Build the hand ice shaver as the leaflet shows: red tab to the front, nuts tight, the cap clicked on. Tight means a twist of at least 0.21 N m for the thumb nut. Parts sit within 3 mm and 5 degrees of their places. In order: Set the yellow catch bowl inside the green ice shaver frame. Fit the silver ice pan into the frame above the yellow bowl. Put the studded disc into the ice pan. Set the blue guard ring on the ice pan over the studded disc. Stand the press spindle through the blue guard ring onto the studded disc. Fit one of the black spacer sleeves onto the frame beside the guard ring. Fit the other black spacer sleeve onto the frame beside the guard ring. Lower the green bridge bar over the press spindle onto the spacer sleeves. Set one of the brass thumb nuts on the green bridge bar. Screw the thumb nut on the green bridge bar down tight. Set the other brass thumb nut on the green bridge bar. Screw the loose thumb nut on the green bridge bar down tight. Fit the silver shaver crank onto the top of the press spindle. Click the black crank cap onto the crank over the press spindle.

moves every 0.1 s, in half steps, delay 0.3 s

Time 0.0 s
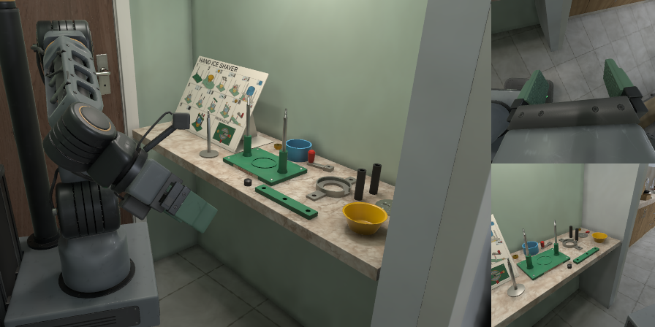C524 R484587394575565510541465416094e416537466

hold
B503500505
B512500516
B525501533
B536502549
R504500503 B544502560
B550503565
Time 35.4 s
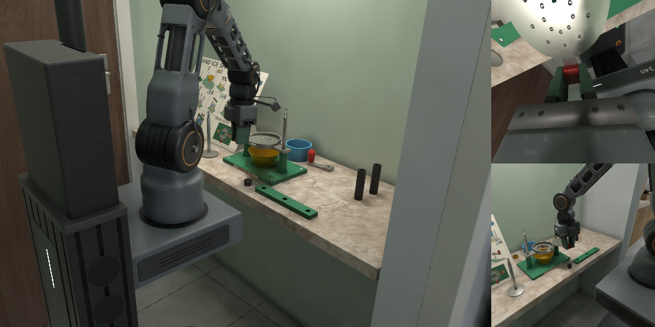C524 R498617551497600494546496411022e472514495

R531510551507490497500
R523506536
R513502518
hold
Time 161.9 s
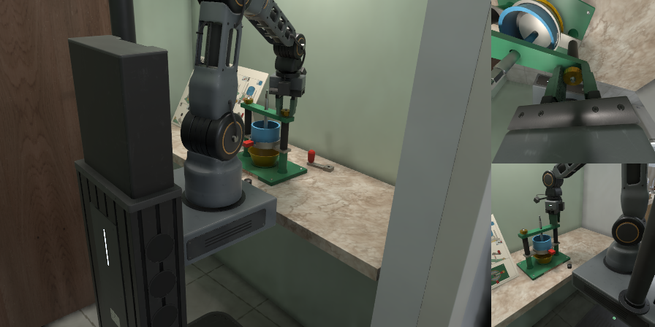C524 R532600565501600501594499465028e490511502

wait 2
R500500500500494500500
R500500500500458500500
R500500500500418500500
R500500500500400500500
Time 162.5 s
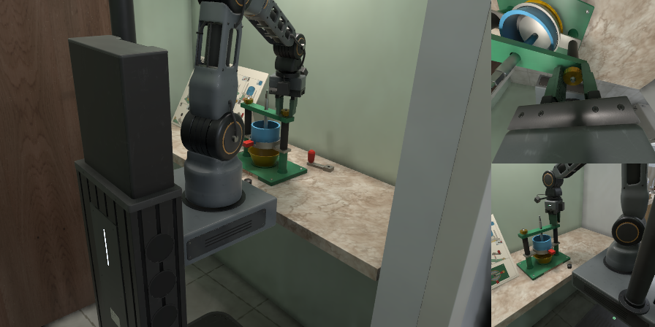C524 R532600565501600501593499463028e490511502

R500500500500398500500
R500500500500396500500
R500500500500396498500
R500500500500396498500
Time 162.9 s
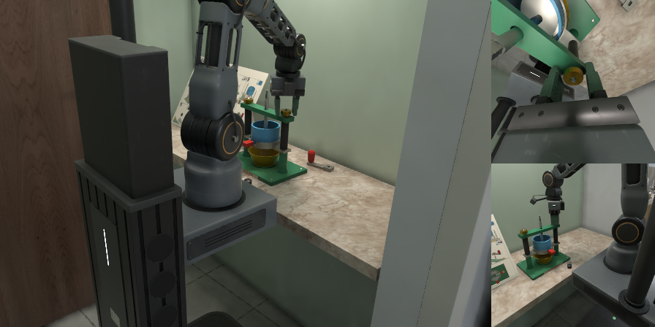C524 R532600565501600501599499513039e490511502

R500500500500396498500
R500500500500396500500
R500500500500396500500
R502500500500396498500
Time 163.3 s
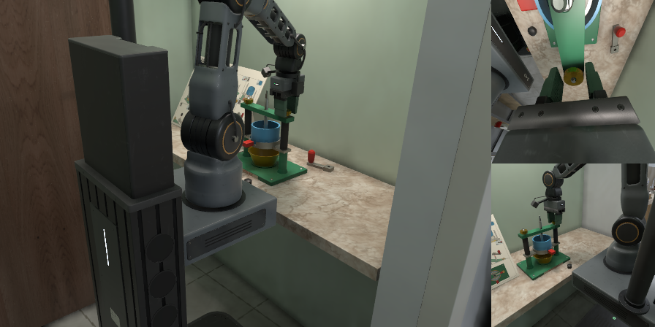C524 R532600565500600501569499572039e490511502

R502500500500398498500
R500500500500396498500
R500500500498396500500
R500500498498396500500
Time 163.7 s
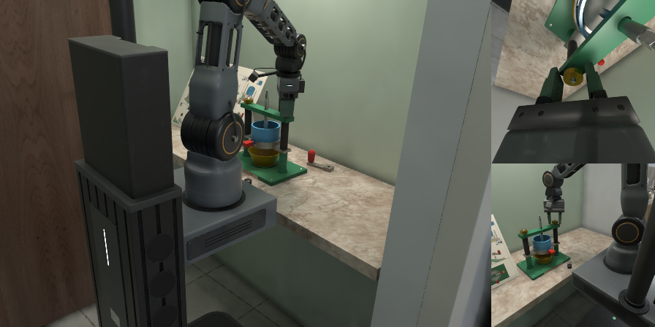C524 R532600565500600501498499600039e490511502

R500500500500396498500
R500500500500396498500
R500500500500396500500
R500500500500398500500
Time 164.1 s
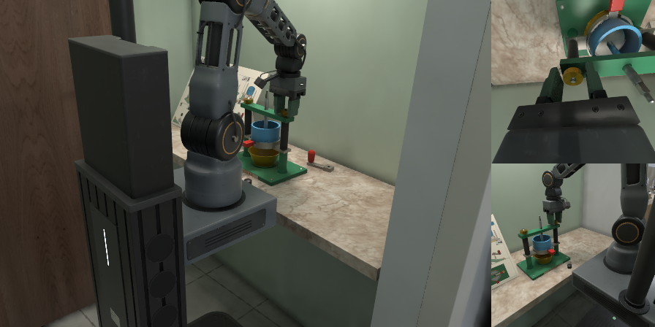C524 R532600565500600501422500563039e490511503

R500500500500398498500
R500500500500396498500
R500500500500396498500
R500500500500396498500
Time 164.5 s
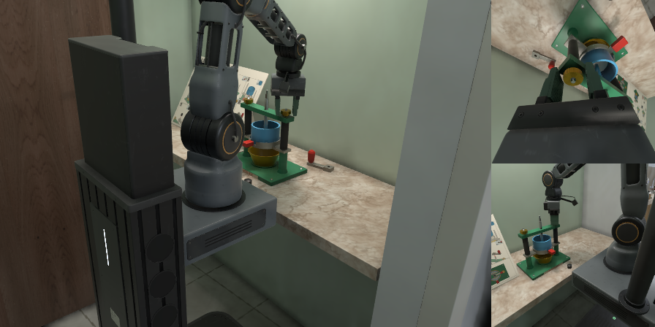C524 R532600565500600501400500491039e490511503

R500500500500396498500
R500500500500396500500
R500500500498396500500
R500500500500398498500
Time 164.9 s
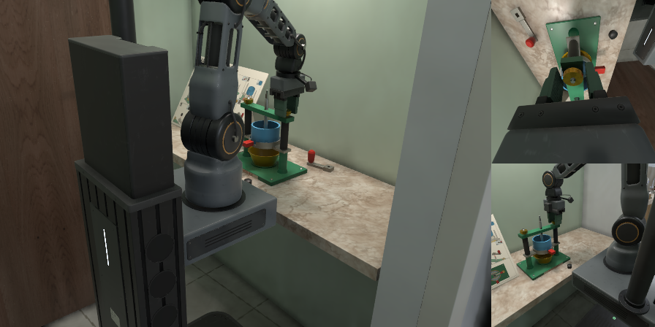C524 R532600565501600501429501430039e490511502

R500500500500396498500
R500498498500396498500
R500500500500404500461
R500500500500440500500
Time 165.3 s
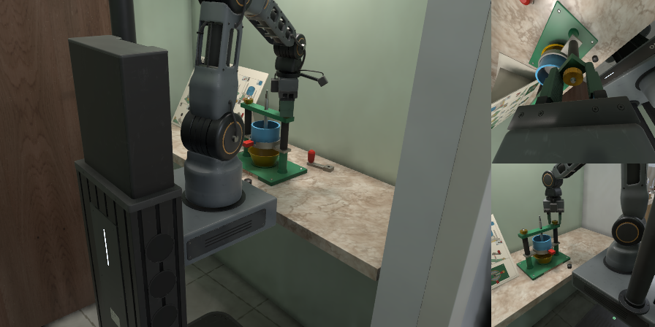C524 R532600565501600501508501400039e490511502

R500500500500486500500
R500500500500544500500
R500500500500588500500
R500500500500608502500
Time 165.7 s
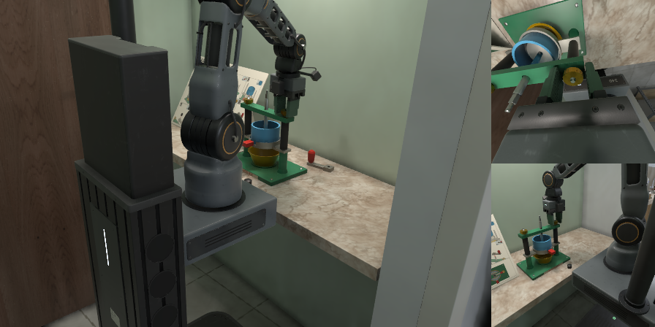C524 R532600565500600501564501423039e490511502

R500500500500610502500
R500500500500610502500
R500500498500612500500
R500500498500612500500
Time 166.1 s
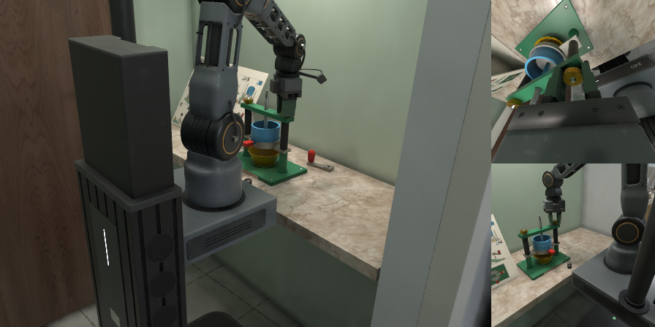C524 R532600565501600501530501404029e490511502

R500500498500610502500
R500500498500610502500
R500500498500612502500
R500500498500612502500
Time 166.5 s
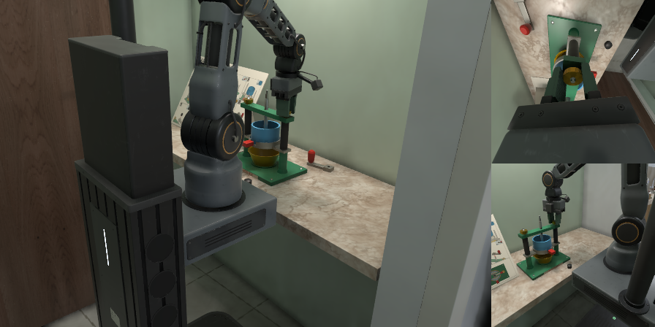C524 R532600565501600501441501419029e490511502

R500500498500612502500
R500500498500610502500
R498500498502610502500
R498500498502610502500
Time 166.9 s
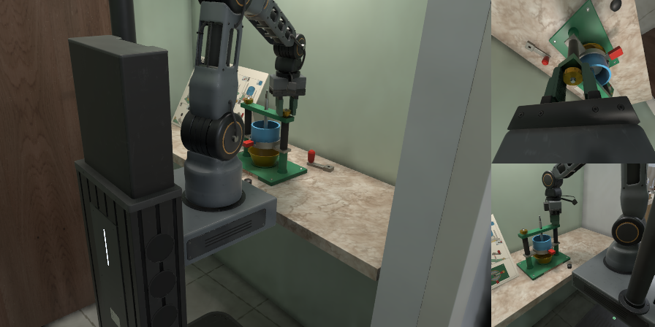C524 R532600566501600501401501489029e490511503

R498500498501612504500
R498500498499612504500
R498500498500610502500
R498500498500610502500
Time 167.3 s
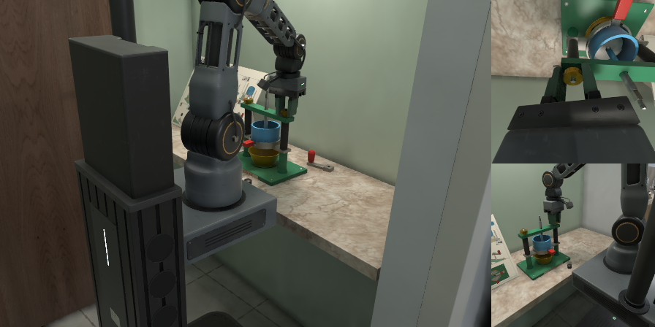C524 R532600566501600501425500566029e490511502

R498500500500610502500
R498500500502612502500
R498500500502612502500
R498500500500612502500
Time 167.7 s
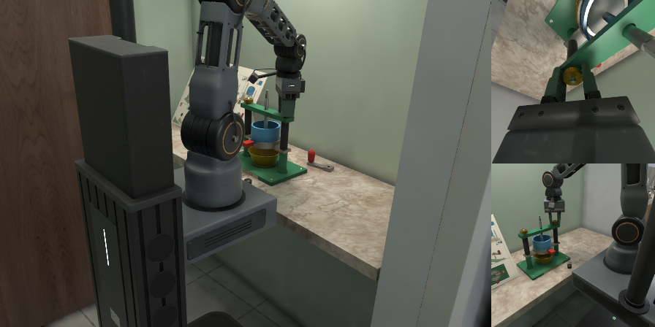C524 R532600565500600501497499600029e490511503

R500500500500612502500
R500500500500610502500
R500500500500610502500
R500500500500610502500
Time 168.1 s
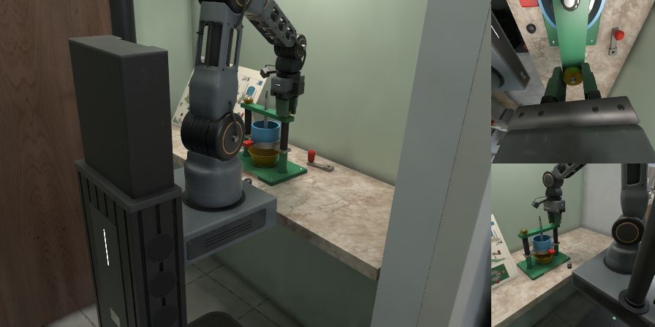C524 R532600565500600502572499569029e490511502

R500500500500604502500
R500500500500566502500
hold
hold
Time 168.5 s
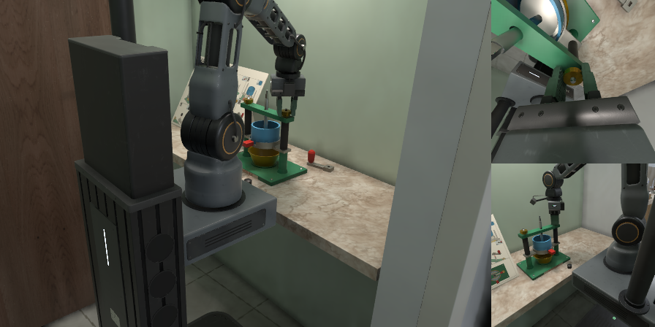C524 R532600565501600501600499494029e490511502

R500500500502500500500
hold
hold
R500500500500500500510
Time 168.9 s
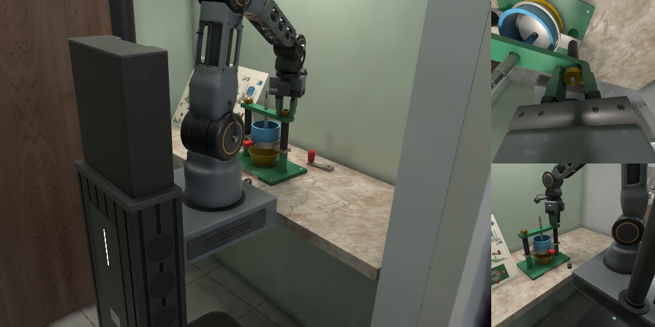C524 R532600565501600501594500465029e490511503

hold
hold
R500500500500494500500
R500500500500456500500
R500500500500414500500
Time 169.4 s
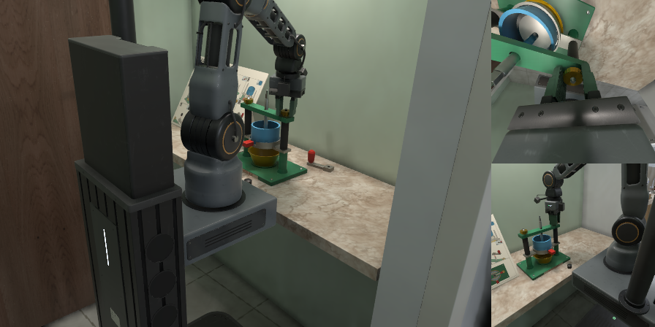C524 R532600565501600501594500465029e490511502

R500500500500394498500
R500500500500388498500
R500500500500388498500
R500500500500390500500
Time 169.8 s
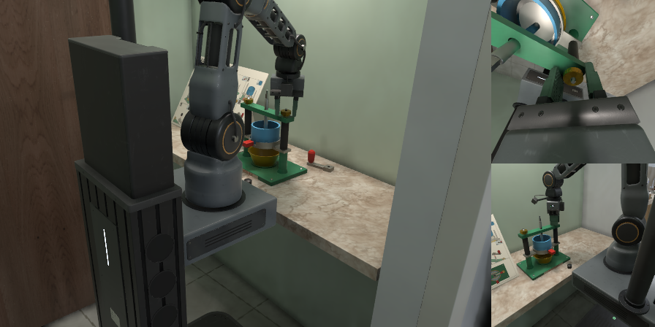C524 R532600565500600501600500497039e490511502

R500500500498390500500
R500500500500388498500
R500500500500388498500
R500500498500390498500
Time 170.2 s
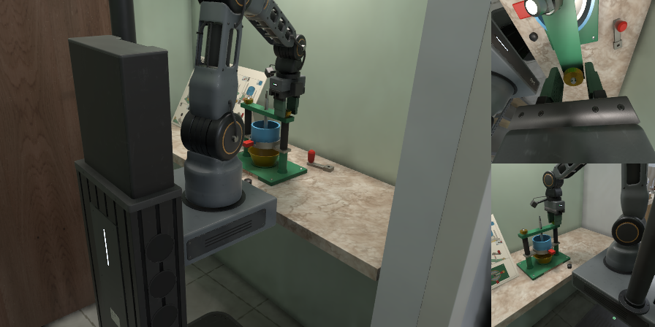C524 R532600565500600502577498564039e490511502

R500500500500390498500
R500500500500390500500
R500500500498388500500
R502500500500388498500
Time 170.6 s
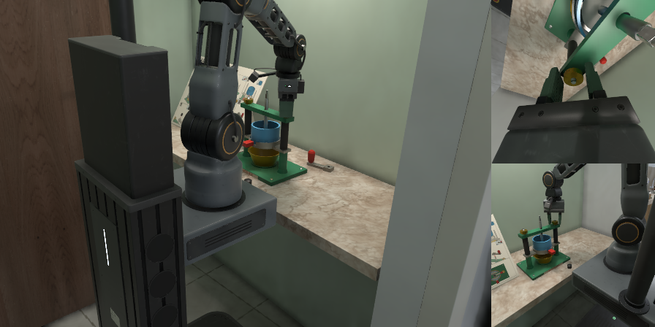C524 R532600565500600501494499600039e490511502

R500500500500388498500
R500500500500390498500
R500500500500390498500
R500500500500390498500
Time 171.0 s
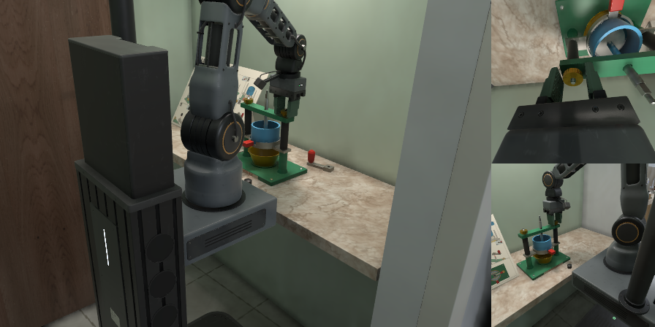C524 R532600565500600501423499563039e490511503

R500500500498390498500
R500500500498388498500
R500500500500388500500
R500500500500390500500
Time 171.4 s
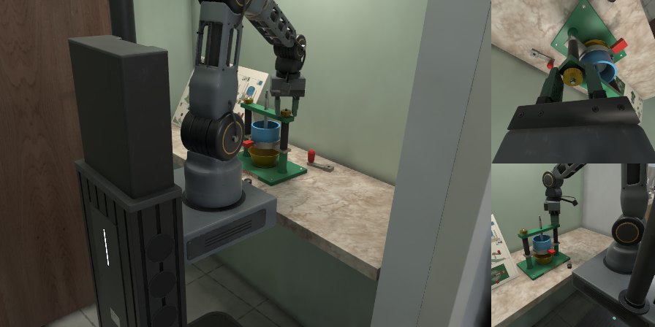C524 R532600565500600501401501486039e490511503

R500500500500390498500
R500500500500390498500
R500498500500390498500
R502498500500390500500
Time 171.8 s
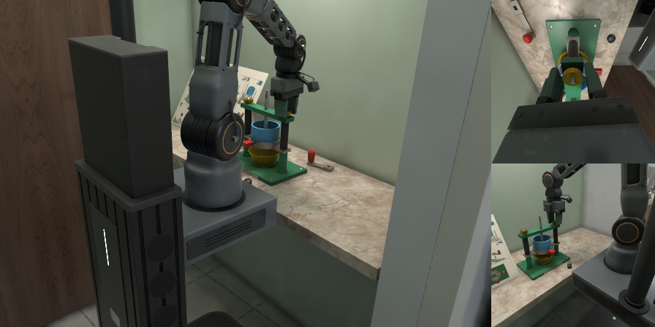C524 R532600565500600501444501417039e490511503

R500500500500388500500
R500500500500396498461
R500500500500436498500
R500500498500486500500
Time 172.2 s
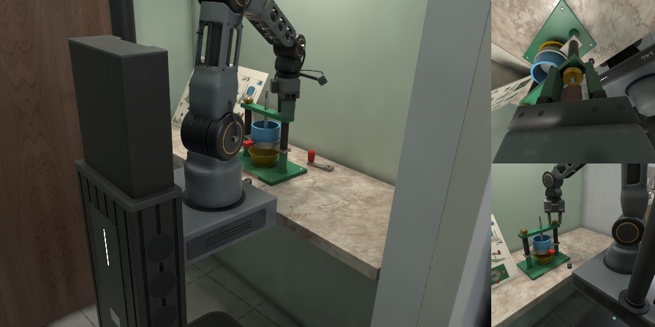C524 R532600565501600501513501401039e490511503

R500500500500544500500
R500500500500588500500
R500500500500606502500
R500500500500610502500
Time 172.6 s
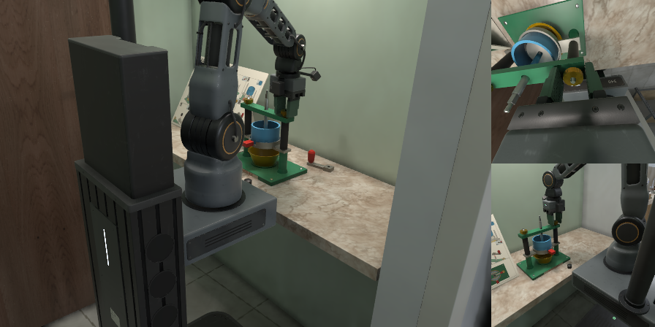C524 R532600565501600501565501424038e490511502

R500500500500610502500
R500500498500612502500
R500500498500612502500
R500500498500612502500
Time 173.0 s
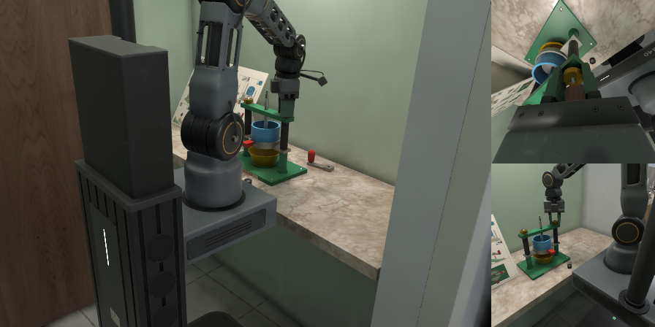C524 R532600565501600501498501400029e490511503

R500500498500610502500
R500500498500610502500
R500500498500612502500
R500500498500612502500
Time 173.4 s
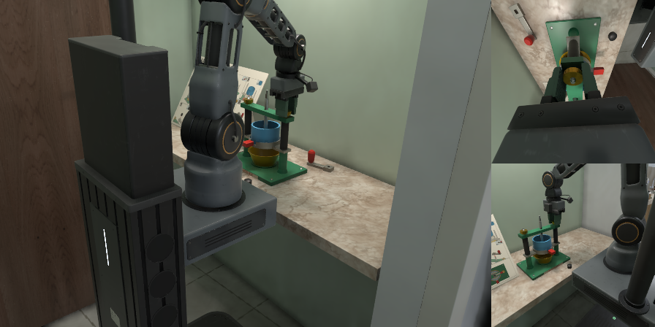C524 R532600565500600501425501434029e490511503

R500500498500610502500
R498500498500610502500
R498500498499610504500
R498500498501610504500
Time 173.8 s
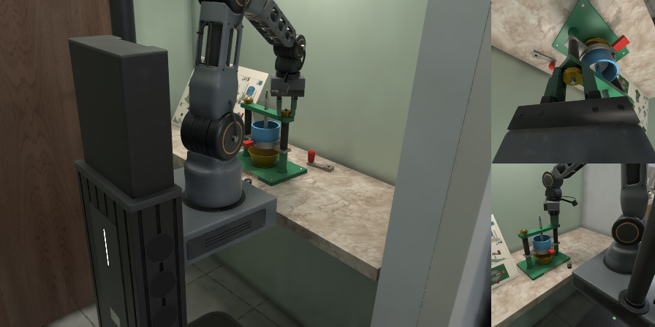C524 R532600566501600501401501511029e490511503

R498500498502612502500
R498500498502612502500
R498500500502612502500
R498500500502610502500
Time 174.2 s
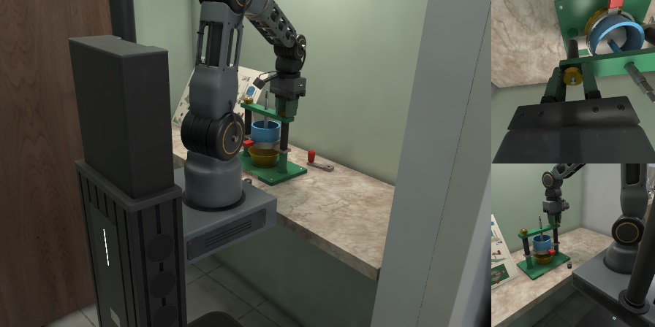C524 R532600565500600501441500580029e490511503

R498500500500610502500
R498500500500610502500
R500500500502610502500
R500500500502612502500
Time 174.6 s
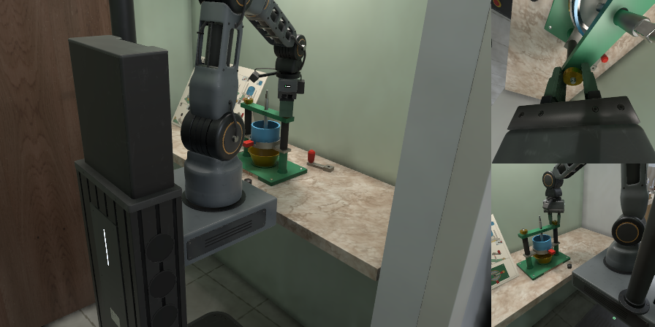C524 R532600565500600501519499598029e490511503

R500500500500612502500
R500500500500612502500
R500500500500610502500
R500500500500602502500
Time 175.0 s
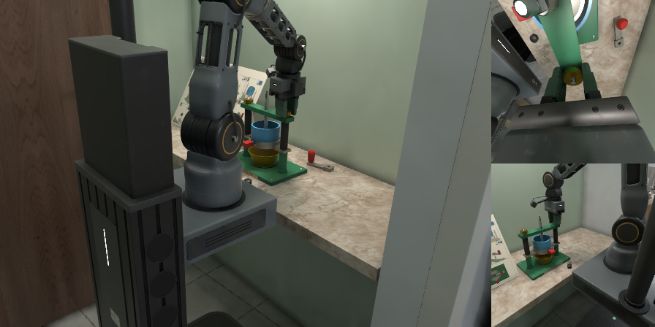C524 R532600565500600502579499561029e490511502

R500500500500566502500
hold
hold
hold
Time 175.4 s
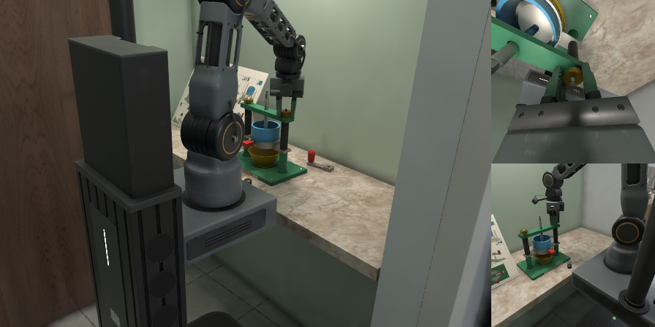C524 R532600565501600501597499474029e490511502

R500500500500502500510
hold
hold
R500500500500494500500
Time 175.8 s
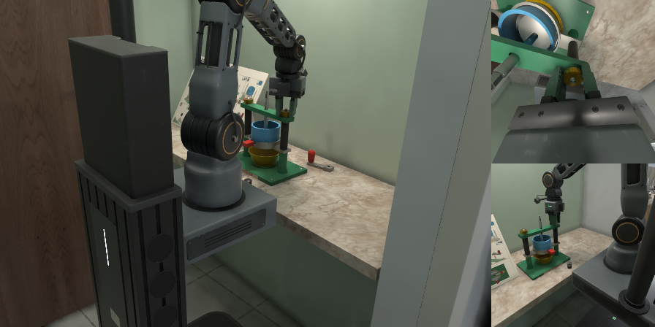C524 R532600565501600501593499464029e490511503

R500500500500458500500
R500500500500418500500
R500500500500400500500
R500500500500396500500
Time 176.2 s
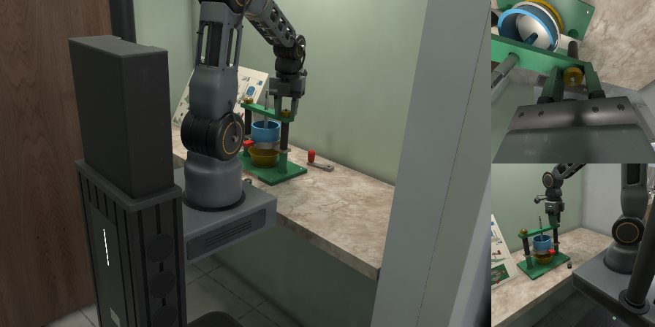C524 R532600565501600501594499465037e490511503

R500500500500396498500
R500500500500396498500
R500500500500396500500
R500500500500398500500
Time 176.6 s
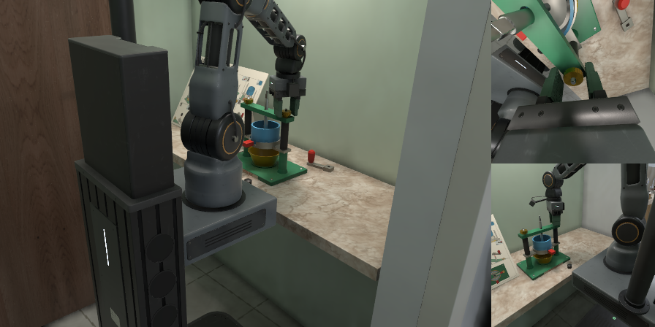C524 R532600565500600501591499541039e490511503

R500500500500398498500
R500500500500396498500
R500500500500396500500
R500500500500396500500
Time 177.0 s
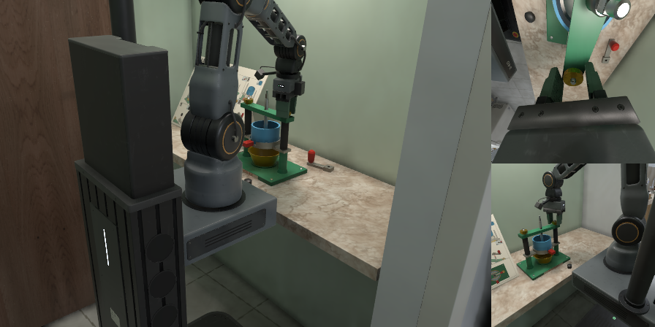C524 R532600565500600501536499593039e490511503

R500500498500398498500
R500500498500398498500
R500500500500396498500
R502500500500396498500
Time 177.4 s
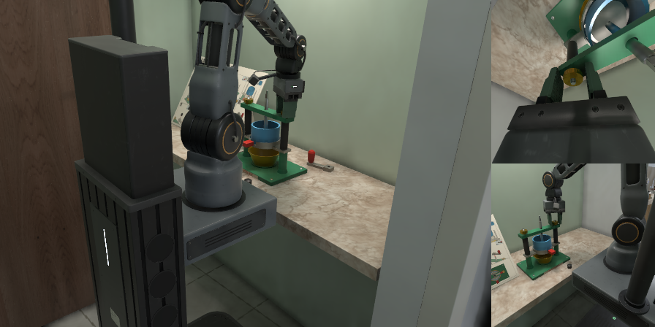C524 R532600565500600501461499592039e490511503

R500500500498396498500
R500500500498398498500
R500500500500396500500
R500500500500396500500
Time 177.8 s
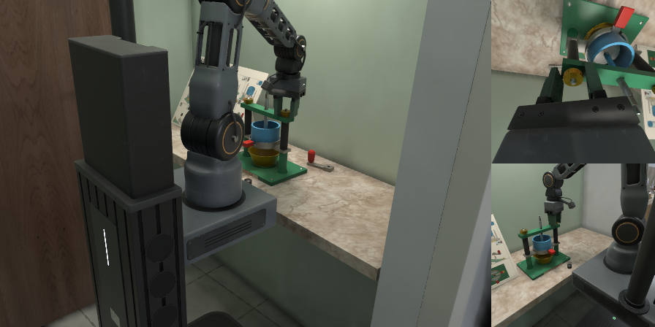C524 R532600565500600501408500538039e490511503

R500500500500396498500
R500500500500396498500
R500500500500396500500
R500500500500398500500
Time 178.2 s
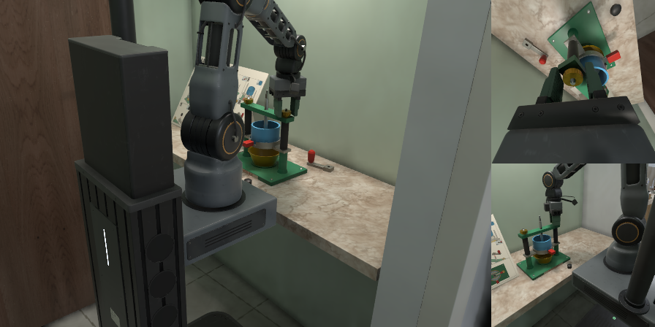C524 R532600565500600501407500463039e490511503

R500500500500398498500
R500500500500396498500
R500500500500396498500
R502500500500396498500
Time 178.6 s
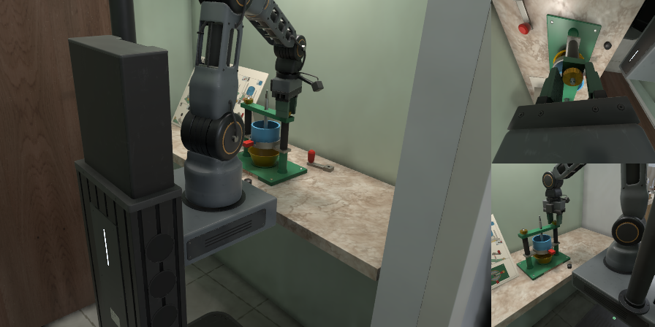C524 R532601565500600501451501413039e490511503

R500498500500396498500
R500498500500404500461
R500500500500442500500
R500500500500488500500
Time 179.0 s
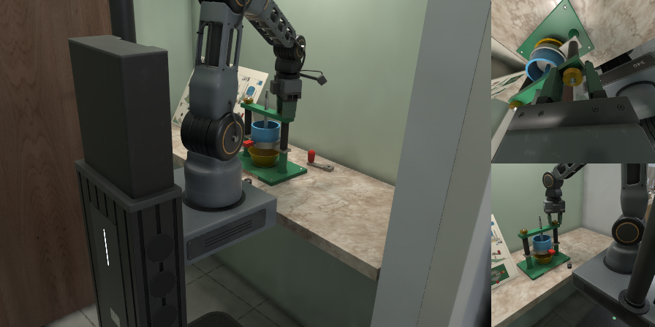C524 R532601565501600501536501407039e490511503

R500500500500542500500
R500500500500586500500
R500500500500608502500
R500500500500612502500
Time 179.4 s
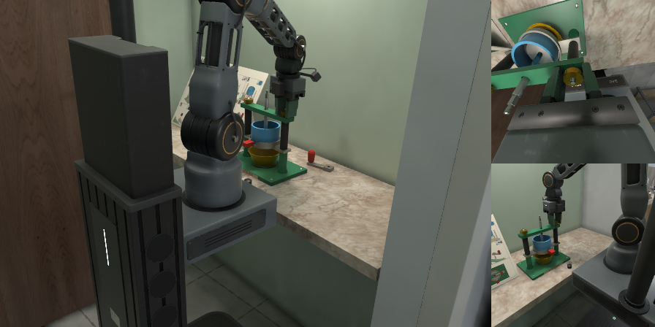C524 R532600565501600501561501421030e490511503

R500500500500612502500
R500500498500610500500
R500500498500610502500
R500500498500612502500
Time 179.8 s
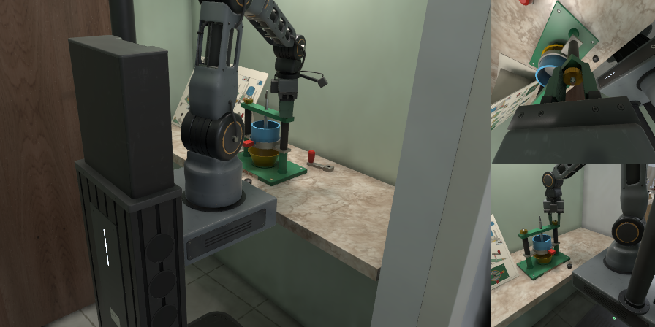C524 R532600565501600501487501401029e490511503

R500500498500612502500
R500500498500610502500
R500500498500610502500
R500500498500612502500
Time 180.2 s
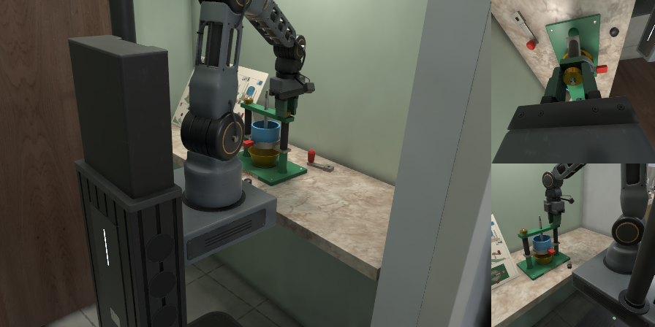C524 R532600565501600501418501442029e490511503

R500500498500612502500
R498500498499610504500
R498500498501610504500
R498500498502612502500
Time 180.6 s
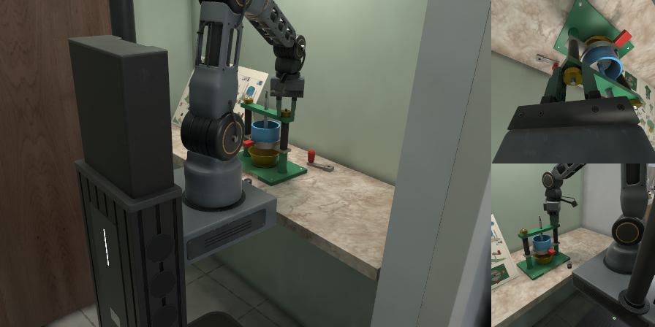C524 R532600566501600501401501511029e490511503

R498500498500612502500
R498500498500610502500
R498500500502610502500
R498502500502612502500
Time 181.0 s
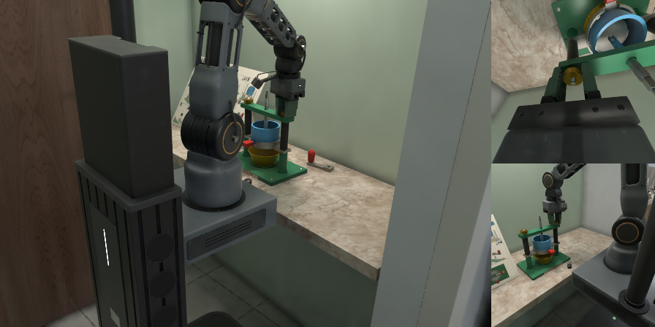C524 R532601565500600501441499581029e490511503

R500502500502612502500
R500502500500610502500
R500502500500610502500
R500502500500610502500
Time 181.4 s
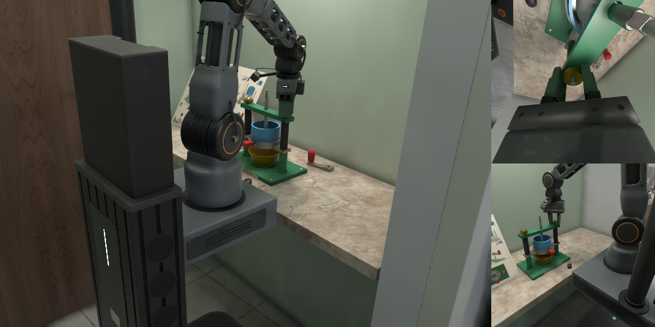C524 R532601565500600501530499595029e490511503

R500502500500610502500
R500500500500610502500
R500500500500612502500
R500500500500604502500
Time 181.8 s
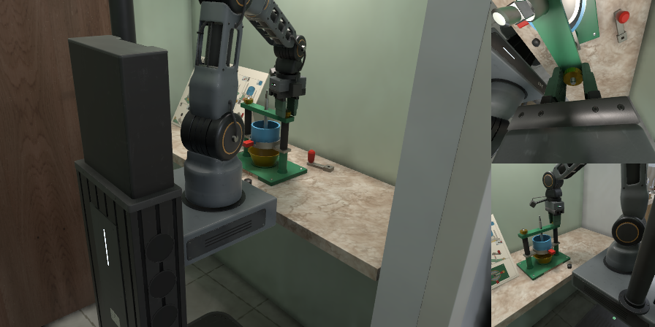C524 R532601565500600501585499552029e490511503

R500500500500566500500
R500500500500468500500
hold
R500500500500480500500
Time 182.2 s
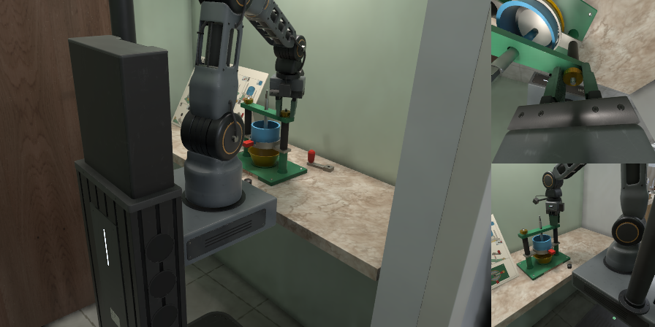C524 R532601565500600501597500475030e490511503

hold
hold
R500500500500512500500
R500500500500526500500
R500500500500532500500
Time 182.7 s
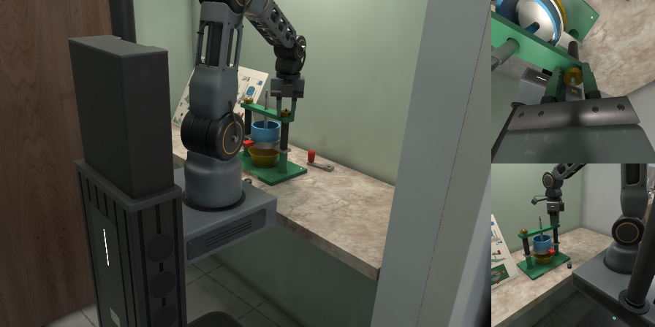C524 R532601565500600501599500489029e490511503

R500500500500530500500
R500500500500520500500
hold
hold
